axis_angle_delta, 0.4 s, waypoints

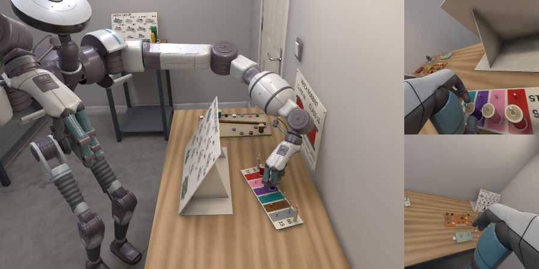R 637 -292 1269, 0 0 -100, 100 0 0, 119, tips 21 -14 152, 30 130 154, 6 130 155. L 827 311 837, 1 -6 -100, 1 100 -6, 18, tips 24 -31 133, 25 -86 135, 9 -54 91. Base. Camera 1231 -547 1643, -56 64 -53, 77 64 -4

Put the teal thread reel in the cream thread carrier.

right rotation: -0.95 0.28 -0.13 0.3
left position: -2.7 2.1 4.7; gripper: 1.8; thumb: 0.0 0.0 0.0; index: 0.0 0.0 -0.1; middle: 0.0 0.0 0.2
base: 0.0 0.0 0.0
